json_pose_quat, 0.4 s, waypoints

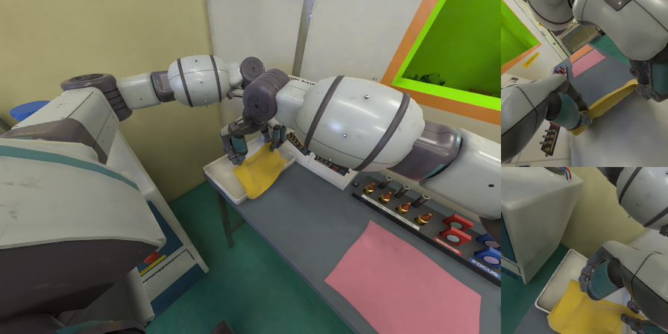R 462 389 111, 0 -12 -99, -1 99 -12, 0, tips 22 55 150, 30 67 153, 6 66 154. L 614 381 100, 0 -11 -99, -1 99 -11, 0, tips 22 -50 154, 29 -68 156, 6 -61 155. Base. Head 48 45. Camera 218 60 487, 47 53 -71, 74 -67 0
{"right": {"position": [0.462, 0.389, 0.111], "rotation": [0.001, -0.004, 0.998, -0.059], "gripper": 0.000, "thumb": [0.022, 0.055, 0.150], "index": [0.030, 0.067, 0.153], "middle": [0.006, 0.066, 0.154]}, "left": {"position": [0.614, 0.381, 0.100], "rotation": [0.000, -0.005, 0.999, -0.054], "gripper": 0.000, "thumb": [0.022, -0.050, 0.154], "index": [0.029, -0.068, 0.156], "middle": [0.006, -0.061, 0.155]}, "base": [0.000, 0.000, 0.000], "head": [0.837, 0.785]}

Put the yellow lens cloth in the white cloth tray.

{"right": {"position": [0.463, 0.443, 0.073], "rotation": [0.004, 0.000, 0.996, -0.090], "thumb": [0.024, 0.068, 0.145], "index": [0.029, 0.058, 0.149], "middle": [0.007, 0.060, 0.151]}, "left": {"position": [0.614, 0.432, 0.066], "rotation": [0.001, -0.004, 0.996, -0.089], "thumb": [0.024, -0.078, 0.143], "index": [0.029, -0.049, 0.147], "middle": [0.007, -0.052, 0.150]}}
